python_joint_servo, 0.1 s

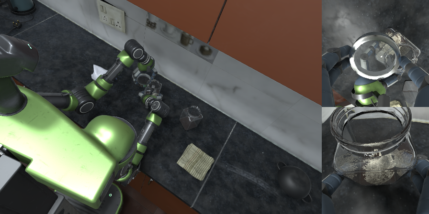R joints 6 5 111 -128 81 -118, 637 -165 919, 78 13 -61, 17 -99 1, 85, tips 0 -50 145, 12 52 147, -12 52 146. L joints -28 44 85 12 -91 164, 638 -106 1027, -1 1 -100, 67 -75 -1, 80, tips 0 49 145, 12 -47 147, -12 -48 147. Torso joints 573. Camera -123 -361 1942, 56 9 -82, 37 -92 15
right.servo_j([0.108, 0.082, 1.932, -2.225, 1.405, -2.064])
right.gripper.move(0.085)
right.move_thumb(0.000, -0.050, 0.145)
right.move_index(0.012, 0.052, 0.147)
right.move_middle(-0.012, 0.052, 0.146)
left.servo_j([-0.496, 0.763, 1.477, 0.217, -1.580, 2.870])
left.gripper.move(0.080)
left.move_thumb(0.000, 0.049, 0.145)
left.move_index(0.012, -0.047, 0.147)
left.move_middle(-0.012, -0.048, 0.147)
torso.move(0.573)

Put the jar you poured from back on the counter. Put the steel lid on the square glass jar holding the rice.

right.servo_j([0.109, 0.081, 1.930, -2.221, 1.404, -2.067])
right.gripper.move(0.070)
right.move_thumb(0.000, -0.014, 0.138)
right.move_index(0.012, 0.021, 0.144)
right.move_middle(-0.012, 0.021, 0.144)
left.servo_j([-0.540, 0.829, 1.332, 0.164, -1.484, 2.918])
left.gripper.move(0.065)
left.move_thumb(0.000, 0.047, 0.146)
left.move_index(0.012, -0.044, 0.147)
left.move_middle(-0.012, -0.047, 0.147)
